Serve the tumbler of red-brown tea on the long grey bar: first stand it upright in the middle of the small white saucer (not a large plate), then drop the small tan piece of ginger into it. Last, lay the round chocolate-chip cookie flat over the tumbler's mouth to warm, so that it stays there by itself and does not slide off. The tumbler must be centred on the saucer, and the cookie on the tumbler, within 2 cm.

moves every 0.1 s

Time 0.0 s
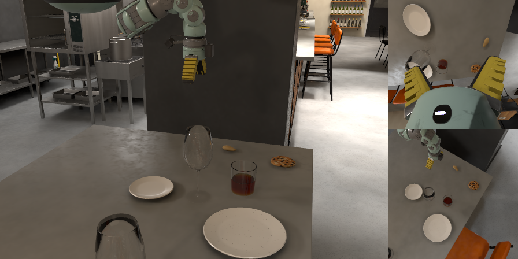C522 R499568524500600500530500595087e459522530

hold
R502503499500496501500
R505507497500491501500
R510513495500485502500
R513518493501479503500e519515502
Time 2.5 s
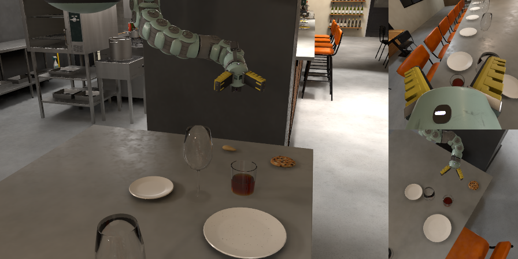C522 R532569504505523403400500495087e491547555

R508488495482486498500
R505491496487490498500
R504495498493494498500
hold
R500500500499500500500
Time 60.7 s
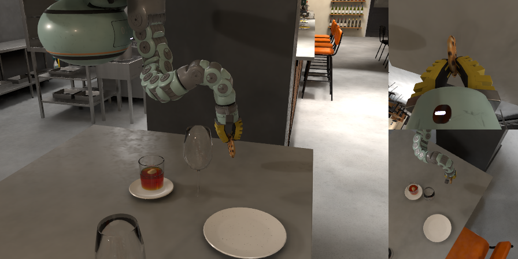C522 R528618530515598509403517484009e481576532

R487495497506518496500
R487495497506518496500
R487495497506517496500
R487495497507517496500
R487495497507518496500e476499498
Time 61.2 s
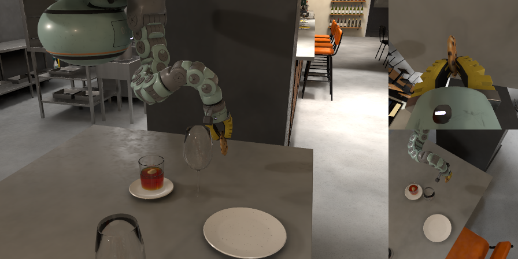C522 R521615528528595514405525521009e469577530

R487495496507518496500
R487495496507517495500
R487495496507517495500
R487495496507518496500
R488495496508517496500
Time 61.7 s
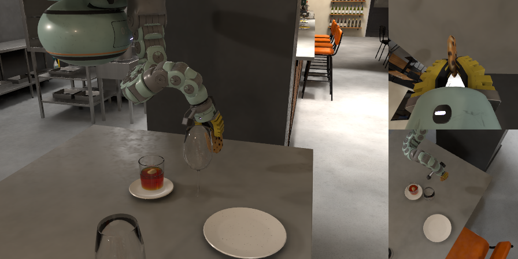C522 R514613526538591514418527550009e457577531

R488495496508517496500
R487496496508517496500
R487496496509517495500
R487497495509517495500
R487497495509516496500
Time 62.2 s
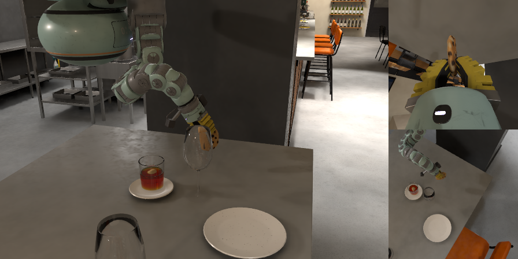C522 R507610524551585514442522578009e446579534

R487497495509516496500e481501508
R487497495509516495500e481502510
R487498495509516495500e482503511
R488497495510516495500e484504511
R487497495510516495500e485504510
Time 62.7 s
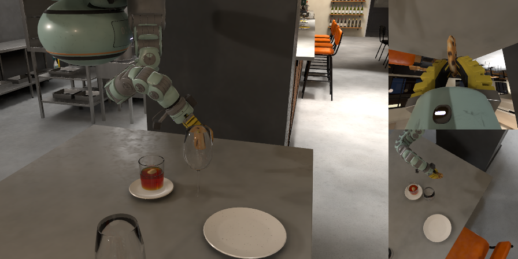C522 R500609521562578511469511594009e437580539

R487498495510515495500e485504511
R487499494510515495500
R487498494511515494500
R487498494511515494500
R487499494511515494500
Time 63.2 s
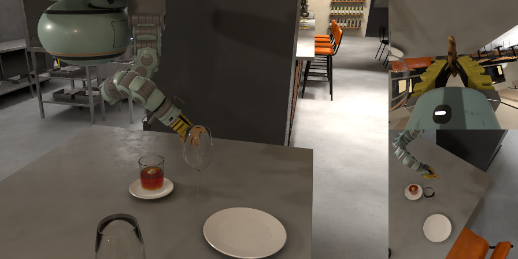C522 R493608518572569506497494600009e430583545

R488499494511515494500
R487500494511515494500
R487500494511514493500
R487500493511514493500
R487500493511513493500
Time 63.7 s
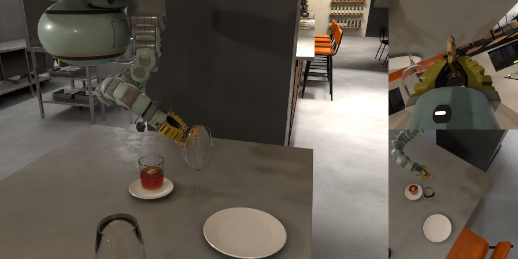C522 R486608515581559499521473594009e426586551

R487500493512513493500
R487500493512513492500
R487500493512513492500
R487502493512513492500
R487502493512512492500
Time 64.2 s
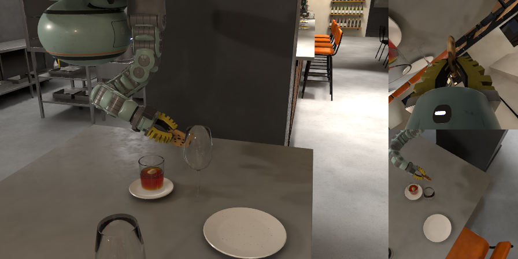C522 R479608511588547491535450579009e423590555

R487502493512512491500
R486501492513512491500
R487501492513511491500
R487501492512511491500
R487502492512511490500
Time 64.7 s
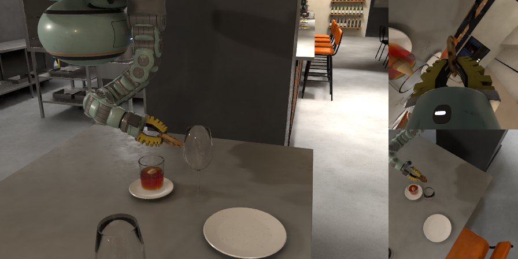C522 R471609507592535481539428557009e421594558

R486502492513511489500
R486501491513510489500
R486501492512510489500
R487501492512509489500
R486502492513509489500
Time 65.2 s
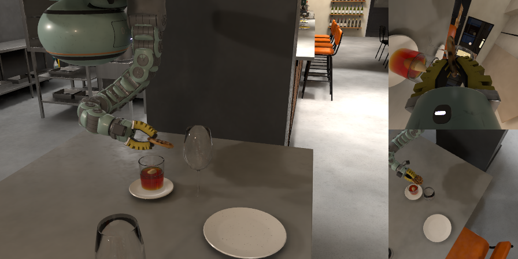C522 R464610503593521471530410532009e421597559

R486501491512508488500
R486501492512508488500
R486502492512508487500
R487502492512507487500
R488503493511506488500
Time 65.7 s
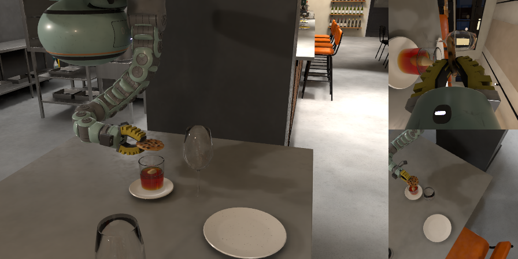C522 R457611499592507461511401509009e420600558

R489503494509505490500
R491505495506504492500
R495505496504503495500
R498504498503501497500
hold
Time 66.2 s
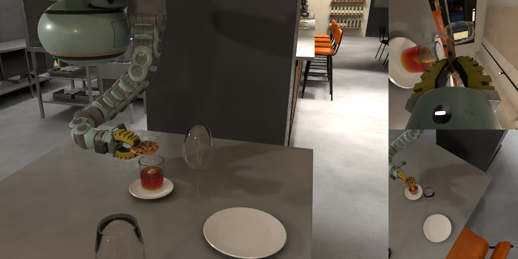C522 R453613497590500457500400500009e420602557

R500500500500500500500
hold
R500501500
R501504498
R502508497
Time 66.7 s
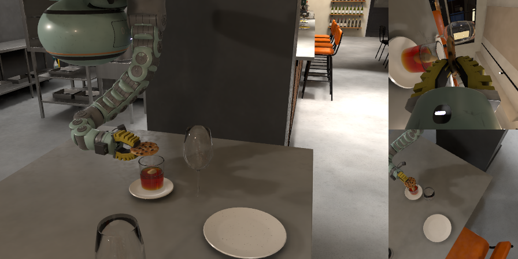C522 R453614497590500457500400500009e421602556

R503511497
R502512498
R501511498
R501509499499500500515
hold
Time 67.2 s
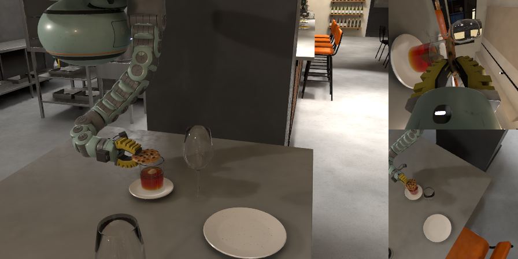C522 R454619496590500457500400500009e422603553

R500502500
hold
hold
hold
hold
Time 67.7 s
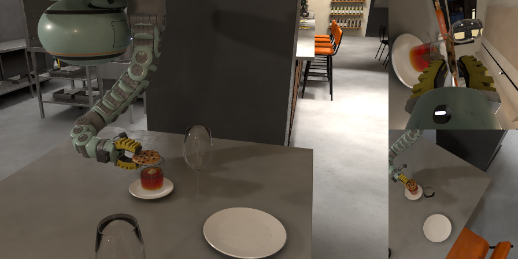C522 R454619496590500457500400501025e422603553

hold
R493500504
R486499507
R485495507
R490490504
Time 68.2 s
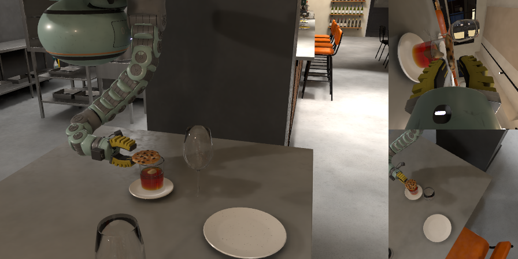C522 R450618498590500457500400501025e420602554

R499489500501500500500
R507490497
R513494494
R514497494
R510499495
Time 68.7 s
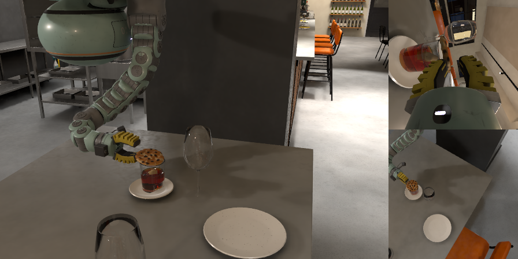C522 R454614496590500457500400500025e421602555

hold
hold
hold
R499502500
R499504501
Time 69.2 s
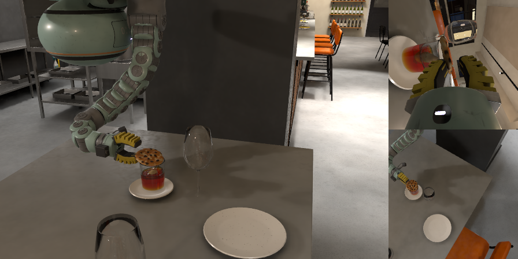C522 R454615496590500457500400500025e421603555

R499505501
R500505500
R500505499
R500505500
R500505500
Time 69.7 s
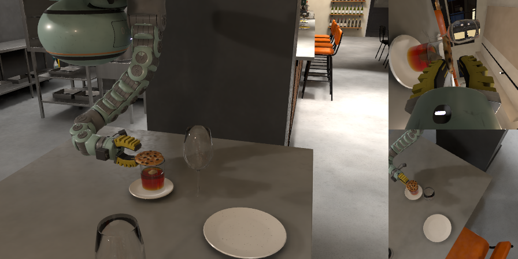C522 R454618496590500457500400500025e422603554

R499505500
R497504501
R495504503
R493502504
R491500504
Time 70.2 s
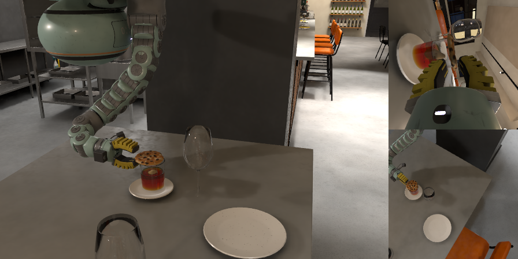C522 R451619497590500457500400500025e421603553

R490499504
R491499504
hold
R498500501
hold
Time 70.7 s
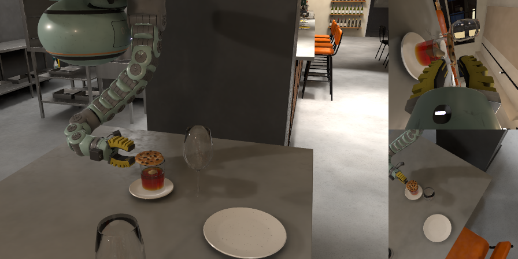C522 R449619498590500457500400500025e419602554

hold
R500496500
R500491500
R500488500
R500489500
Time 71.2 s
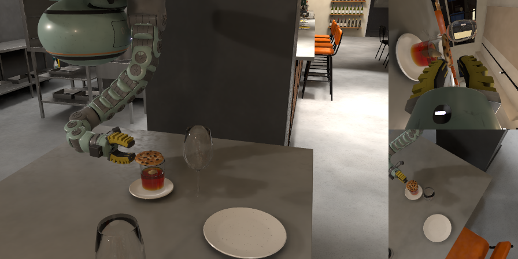C522 R449615499590500457500400500025e419601555

R501492499
R503495498
R505497498
R505499498
R505500498
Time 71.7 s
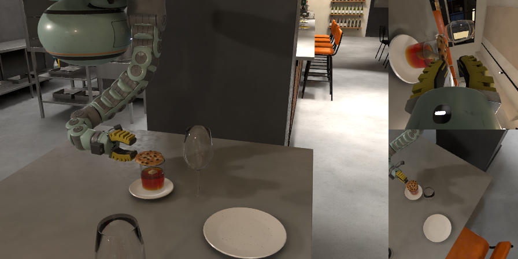C522 R450614498590500457500400500025e419601556

R504500497
R504500497
R503500497
R503500497
R503500497
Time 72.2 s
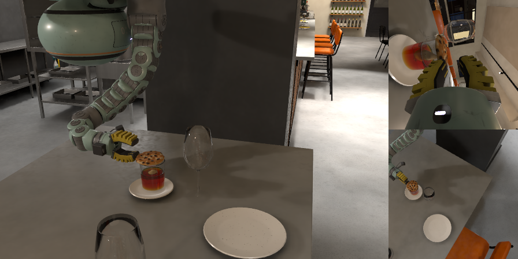C522 R452614496590500457500400500025e420602555

R503500498
R502501498
hold
hold
hold
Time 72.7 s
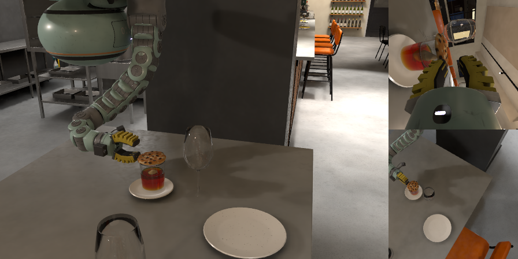C522 R453614496590500457500400500025e421602554

R492497504
R482494508500500500514
R474489512
R473485513500500500525
R477485511e486486505
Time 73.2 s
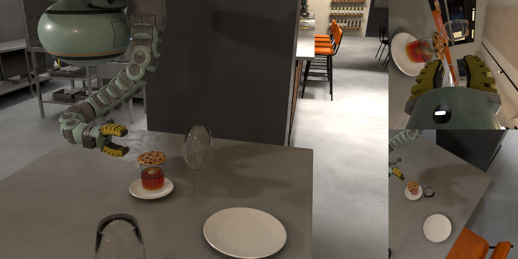C522 R442609501590501456500400499043e415599557

R483488507
R493492503
hold
R500500500
hold
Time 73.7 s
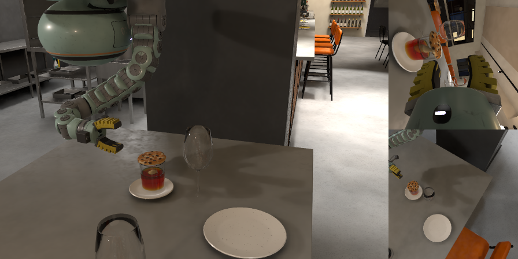C522 R439606502590500457500400500052e413596558

hold
hold
hold
hold
hold
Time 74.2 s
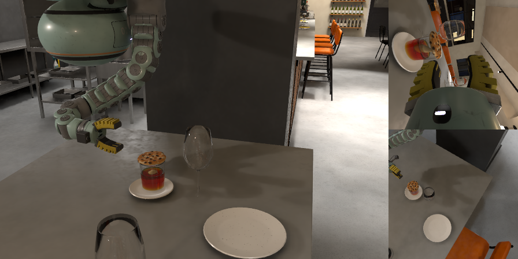C522 R439606502590500457500400500052e413596558

hold
hold
hold
hold
hold
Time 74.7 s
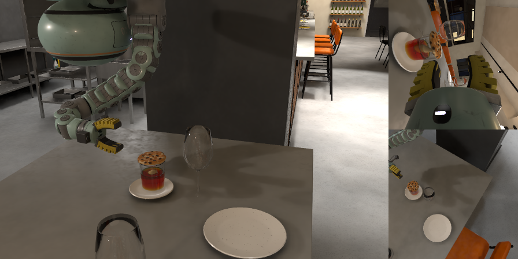C522 R439606502590500457500400500052e413596558

hold
hold
hold
hold
hold
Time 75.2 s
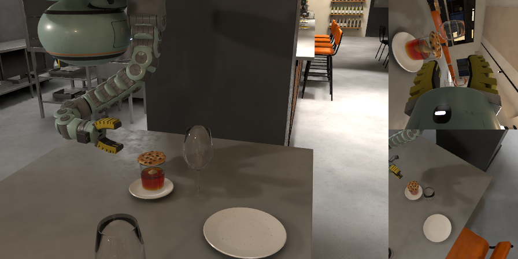C522 R439606502590500457500400500052e413596558

done
